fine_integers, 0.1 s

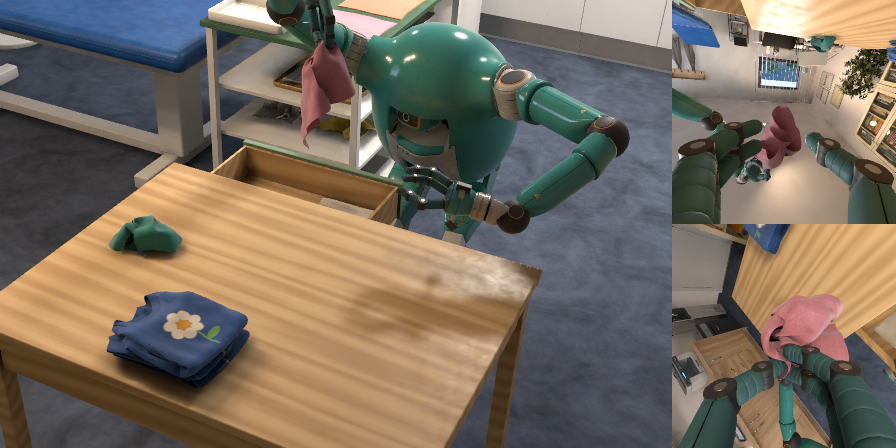R 595 -50 1224, 40 43 -81, -60 -54 -59, 0, tips 0 -6 143, 12 7 145, -12 6 145. L 591 145 945, 19 -97 17, 98 18 -7, 45, tips 0 31 145, 12 -30 147, -12 -31 147. Base. Camera 2229 759 1978, -76 -36 -55, -44 90 2
59455,-4985,122449,-23218,10035,-2762,0,0,-616,14304,1151,703,14535,-1151,584,14523,59135,14505,94489,9131,11966,-11887,4459,0,3124,14544,1151,-3039,14700,-1151,-3050,14683,0,0,0

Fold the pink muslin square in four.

59096,-5099,122239,-23766,8705,-2665,0,0,386,13804,1152,-153,14131,-1151,-280,14130,58901,13839,94899,8755,11877,-12128,4455,0,3129,14545,1152,-3063,14700,-1151,-3074,14682,-8,9,0
